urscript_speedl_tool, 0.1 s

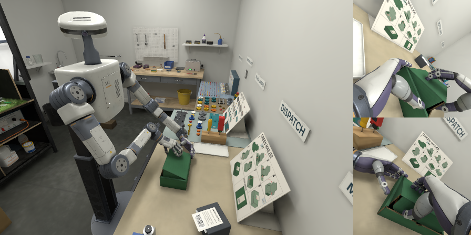R -12 709 842, 23 97 -4, 95 -23 -20, 69, tips 15 5 124, 21 88 125, 4 90 125, -12 87 121, -27 87 110. L 51 733 885, -45 6 -89, -89 -5 45, 96, tips 14 15 122, 21 -106 124, 3 -112 124, -13 -111 119, -28 -108 100. Base. Camera 812, 0 47 88, 100 -1 0

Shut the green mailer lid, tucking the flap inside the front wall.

speedl(in_tool([-0.001, -0.004, 0.003, 0.00, 0.00, 0.00]), a=5) # right
rq_move(113) # right
set_thumb([0.000, 0.009, 0.000]) # right
set_index([0.000, 0.000, 0.000]) # right
set_middle([0.000, 0.000, 0.000]) # right
set_ring([0.000, 0.000, 0.000]) # right
set_little([0.000, 0.000, 0.000]) # right
speedl(in_tool([0.000, 0.000, 0.000, 0.00, 0.00, 0.00]), a=5) # left
rq_move(0) # left
set_thumb([0.000, 0.000, 0.000]) # left
set_index([0.000, 0.000, 0.000]) # left
set_middle([0.000, 0.000, 0.000]) # left
set_ring([0.000, 0.000, 0.000]) # left
set_little([0.000, 0.000, 0.000]) # left
set_base([0.000, 0.000, 0.00])
